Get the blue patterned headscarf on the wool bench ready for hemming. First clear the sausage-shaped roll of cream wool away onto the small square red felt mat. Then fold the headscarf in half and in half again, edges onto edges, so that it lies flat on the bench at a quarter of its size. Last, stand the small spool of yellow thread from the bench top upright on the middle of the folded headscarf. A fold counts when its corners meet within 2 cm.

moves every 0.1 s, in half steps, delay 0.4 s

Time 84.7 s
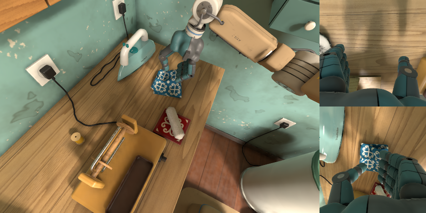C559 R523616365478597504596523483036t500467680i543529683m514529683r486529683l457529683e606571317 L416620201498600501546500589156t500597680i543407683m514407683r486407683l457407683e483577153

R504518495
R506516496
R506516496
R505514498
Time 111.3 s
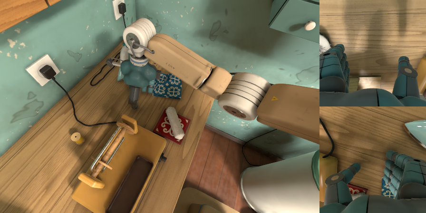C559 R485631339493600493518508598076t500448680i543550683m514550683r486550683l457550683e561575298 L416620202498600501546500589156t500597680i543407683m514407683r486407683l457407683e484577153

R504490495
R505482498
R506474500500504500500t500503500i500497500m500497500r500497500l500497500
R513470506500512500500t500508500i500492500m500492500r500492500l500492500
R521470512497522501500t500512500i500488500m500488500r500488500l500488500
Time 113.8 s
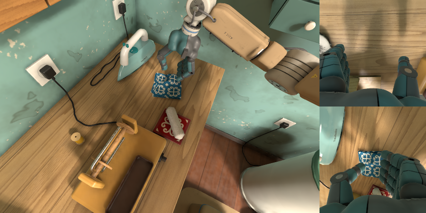C559 R523618369483599502598517487045t500463680i543534684m514534684r486534684l457534684e600570318 L416620202498600501546500589156t500597680i543407683m514407683r486407683l457407683e483577153

hold
R498502493
R495506490502496501500
R490512486502492501500
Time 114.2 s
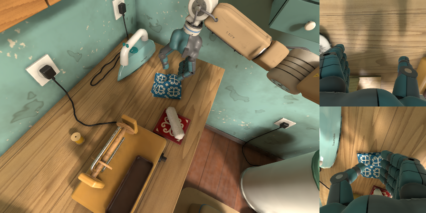C559 R524618370483598502597517483045t500463680i543534684m514534684r486534684l457534684e601570318 L415620202498600501546500589156t500597680i543407683m514407683r486407683l457407683e483577153

R486518480500490500500
R484520480500492500500
R487520483500492500500
R490520486
R493520491
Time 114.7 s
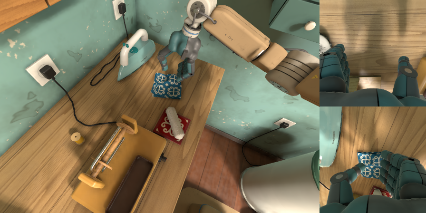C559 R523619369483598502597517486045t500463680i543534684m514534684r486534684l457534684e600571317 L416620202498600501546500589156t500597680i543407683m514407683r486407683l457407683e483577153

R496518494
R495516496502500501500
R495516496
R496514494
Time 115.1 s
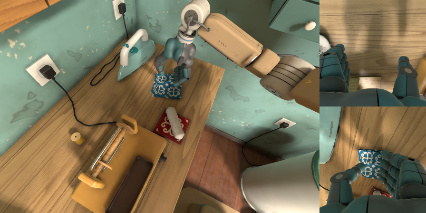C559 R519624366483599501598517492045t500463680i543534684m514534684r486534684l457534684e597574315 L416620202498600501546500589156t500597680i543407683m514407683r486407683l457407683e483577153

R498510495
R499506496
hold
hold
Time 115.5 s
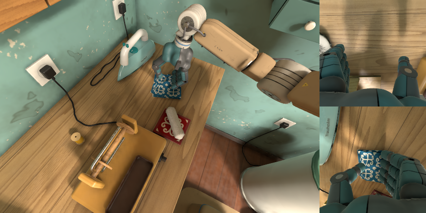C559 R518628366483599501598517492045t500463680i543534684m514534684r486534684l457534684e596576313 L416620202498600501546500589156t500597680i543407683m514407683r486407683l457407683e483577153

hold
hold
R503500499
R501502498
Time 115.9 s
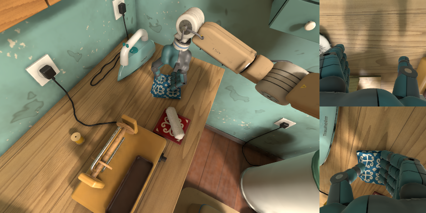C559 R517630365483598501598517492045t500463680i543534684m514534684r486534684l457534684e595577313 L416620202498600501546500589156t500597680i543407683m514407683r486407683l457407683e483577153

R501502496
R501502496
hold
R501502496
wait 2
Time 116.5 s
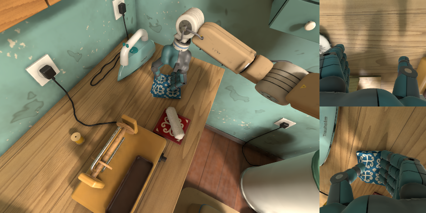C559 R517631365483599502598517492045t500463680i543534684m514534684r486534684l457534684e595577313 L416620202498600501546500589156t500597680i543407683m514407683r486407683l457407683e483577153

R501496496
R501488496i500500499m500500499
R497478497499500504500
R490468499496500505500
R477466500495500509500
R463470502493500514500i500501500m500501500
R459478503493500514500
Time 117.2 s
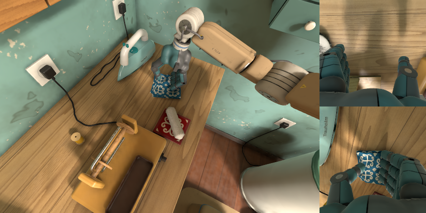C559 R517630366483599502598517492045t500463680i543534684m514534684r486534684l457534684e594576313 L416620202498600501546500589156t500597680i543407683m514407683r486407683l457407683e483577153

R456484504494502513500
R458494500495502509500
R463502498
R472508497
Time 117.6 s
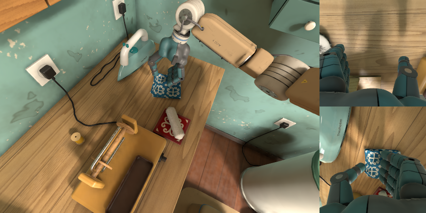C559 R511624366476597497597523491045t500463680i543534683m514534683r486534683l457534683e592573315 L416620202498600501546500589156t500597680i543407683m514407683r486407683l457407683e483577153

R478510497
R485514495
R492516493
R494514494
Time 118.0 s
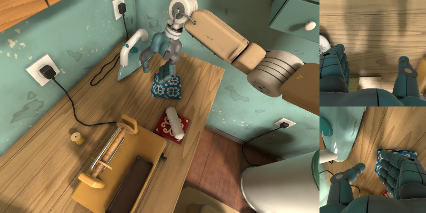C559 R501622368470595493595529489045t500463680i543534684m514534684r486534684l457534684e583569314 L415620202498600501546500589156t500597680i543407683m514407683r486407683l457407683e483577153

R494512494
R496508492
R501506492
hold
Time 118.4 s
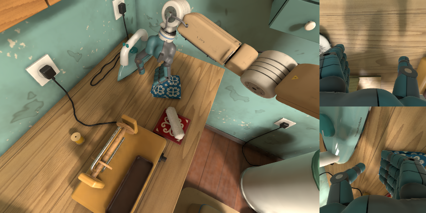C559 R497625368471595493595529490045t500463680i543534684m514534684r486534684l457534684e578569313 L416620202498600501546500589156t500597680i543407683m514407683r486407683l457407683e483577153

hold
hold
R504498495
hold
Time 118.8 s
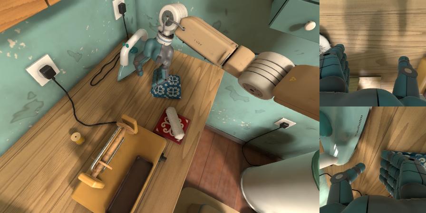C559 R496628367470595494595529490045t500463680i543534684m514534684r486534684l457534684e577569312 L416620202498600501546500589156t500597680i543407683m514407683r486407683l457407683e483577153

R502500494
R502500494
hold
R504500495
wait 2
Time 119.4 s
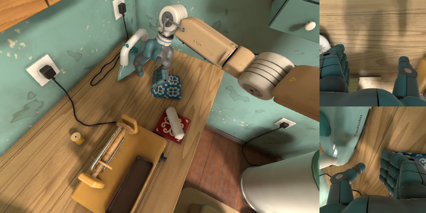C559 R495629367470595494595529490045t500463680i543534684m514534684r486534684l457534684e577569312 L416620202498600501546500589156t500597680i543407683m514407683r486407683l457407683e483577153

R502494494
R502488494
R503478491
R503472486500500500500
R497476472501500498500
R490482456501500496500
R486490442502498494500
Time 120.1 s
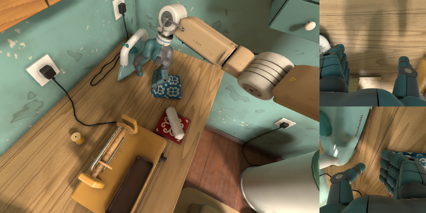C559 R495629367471595494595529490045t500463680i543534684m514534684r486534684l457534684e576569312 L416620202498600501546500589156t500597680i543407683m514407683r486407683l457407683e483577153

R484494437501498492500
R486498438501500492500
R487500440501500492500
R491506446501498492500
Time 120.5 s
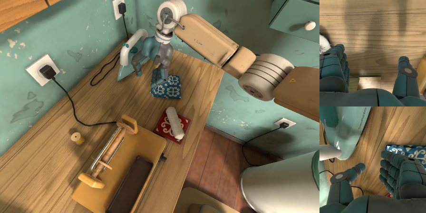C559 R494624363472596494596528490045t500463680i543534684m514534684r486534684l457534684e577571311 L416620202498600501546500589156t500597680i543407683m514407683r486407683l457407683e483577153

R492508451501498492500
R496512456501500492500
R496512463500500494500
R498514476
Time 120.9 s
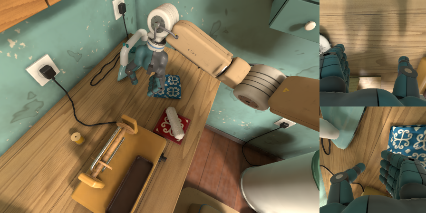C559 R491623350478597496597522491045t500463680i543534684m514534684r486534684l457534684e574576306 L416620202498600501546500589156t500597680i543407683m514407683r486407683l457407683e483577153

R500516487
R504516495
R503514497
R501510496
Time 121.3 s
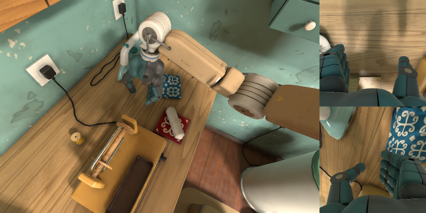C559 R489626341483599496598516491046t500463680i543534684m514534684r486534684l457534684e571580301 L416620202498600501546500589156t500597680i543407683m514407683r486407683l457407683e483577153

R502508494
hold
hold
hold
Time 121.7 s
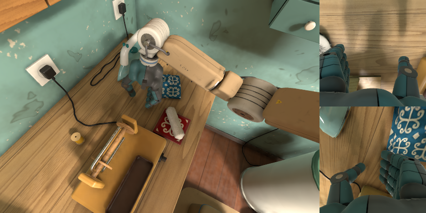C559 R489629340484599496598516491046t500463680i543534684m514534684r486534684l457534684e571581300 L416620202498600501546500589156t500597680i543407683m514407683r486407683l457407683e483577153

R503500497
R503502497
R501504496
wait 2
R501502496500500500500
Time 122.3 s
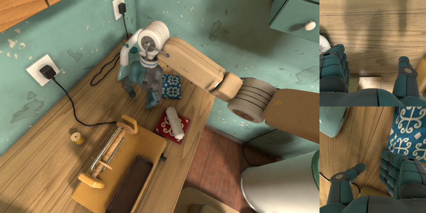C559 R489630340484599496598516491045t500463680i543534684m514534684r486534684l457534684e571582300 L416620202498600501546500589156t500597680i543407683m514407683r486407683l457407683e483577153

R503502480
R508502452
R510502446
R505502468
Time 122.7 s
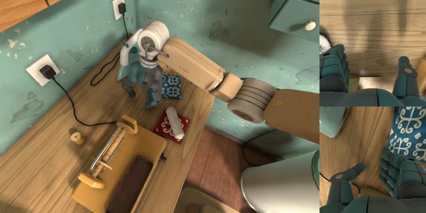C559 R489631340484599496598516491045t500463680i543534684m514534684r486534684l457534684e571582300 L416620202498600501546500589156t500597680i543407683m514407683r486407683l457407683e483577153

R502502488
hold
hold
hold
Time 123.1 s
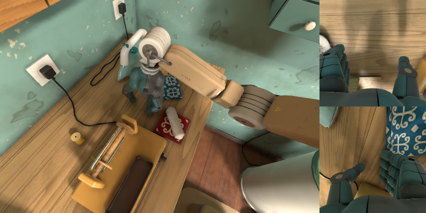C559 R490631332484599497598516491045t500463680i543534684m514534684r486534684l457534684e573586297 L416620202498600501546500589156t500597680i543407683m514407683r486407683l457407683e483577153

R501498496
R501494496
R499486496
R498478495
R494468494
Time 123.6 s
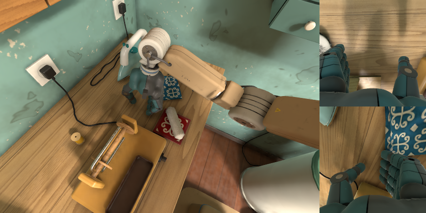C559 R490631332484599497598515491045t500463680i543534684m514534684r486534684l457534684e573586297 L416620202498600501546500589156t500597680i543407683m514407683r486407683l457407683e483577153

R492462493
R488458492
R488458492
R490466492
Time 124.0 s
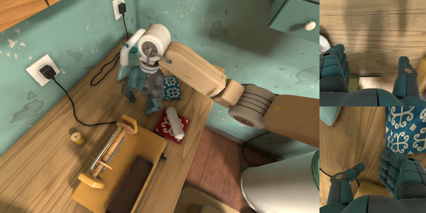C559 R489627332484599496598516491046t500463680i543534684m514534684r486534684l457534684e573585297 L416620202498600501546500589156t500597680i543407683m514407683r486407683l457407683e483577153

R494478494
R498490495
hold
hold
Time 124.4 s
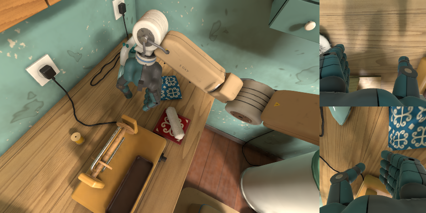C559 R487619331484599496598516491046t500463680i543534684m514534684r486534684l457534684e569582299 L416620202498600501546500589156t500597680i543407683m514407683r486407683l457407683e483577153

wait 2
R501508498501502498500t500494500i500506500m500506500r500506500l500506500
R501516503501506498500t500490500i500509500m500509500r500509500l500509500
R501528504501510498500
R502536507501512498500t500494500
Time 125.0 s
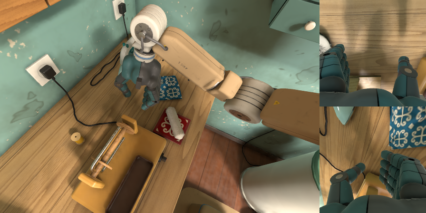C559 R486616331484599496598516491046t500463680i543534684m514534684r486534684l457534684e568580299 L416620202498600501546500589156t500597680i543407683m514407683r486407683l457407683e483577153

R502536505501510498500
R501528503500508500500
R503520499
R503516497
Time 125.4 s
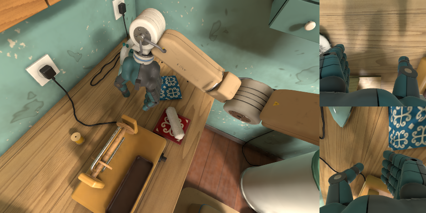C559 R486620332485599497598514487059t500457680i543541684m514541684r486541684l457541684e567581298 L416620202498600501546500589156t500597680i543407683m514407683r486407683l457407683e483577153

R501514496
R501512496
R501510496
R502506494
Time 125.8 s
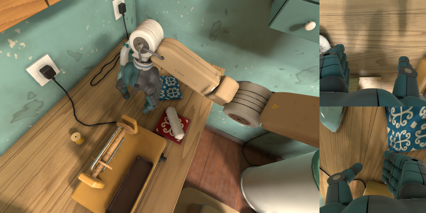C559 R486627333486599497597514481063t500454680i543543683m514543683r486543683l457543683e568582297 L416620202498600501546500589156t500597680i543407683m514407683r486407683l457407683e483577153

R502502494
hold
R501500496
hold
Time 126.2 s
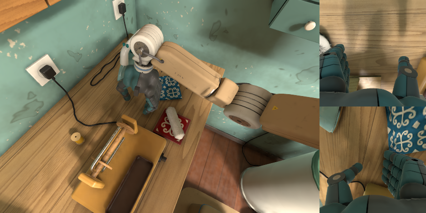C559 R486630333486599497597514481063t500454680i543543683m514543683r486543683l457543683e568583296 L416620202498600501546500589156t500597680i543407683m514407683r486407683l457407683e483577153

hold
R504500495
R504502495
R504504495
R503504491
R511504468
R519504445
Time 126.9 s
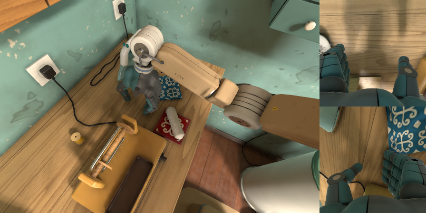C559 R486630333486599497597514481063t500454680i543543683m514543683r486543683l457543683e568584296 L416620202498600501546500589156t500597680i543407683m514407683r486407683l457407683e483577153

R516504455i500501500
hold
hold
hold
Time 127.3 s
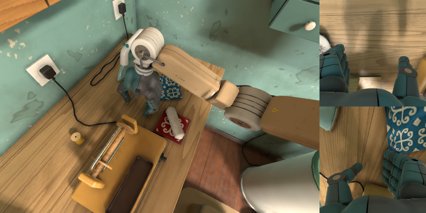C559 R487631331486599498597514481063t500454680i543543683m514543683r486543683l457543683e569586295 L415620202498600501546500589156t500597680i543407683m514407683r486407683l457407683e483577153

Ri500501500
hold
hold
R501500496
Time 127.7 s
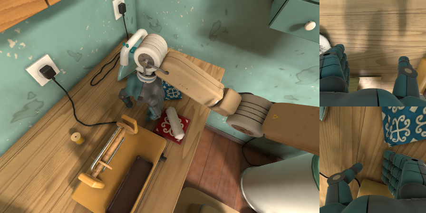C559 R489631325486599498597514481063t500454680i543543683m514543683r486543683l457543683e571589292 L416620201498600501546500589156t500597680i543407683m514407683r486407683l457407683e483577153

R501494496
R503486499
R502476501
R499466504
R495458509
R495454513
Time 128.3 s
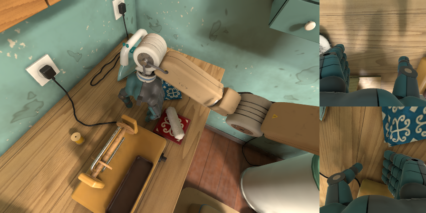C559 R488631325486599498597513481063t500454680i543543683m514543683r486543683l457543683e571589293 L416620202498600501546500589156t500597680i543407683m514407683r486407683l457407683e483577153

R497456514
R497466509
R499478504
R500488500
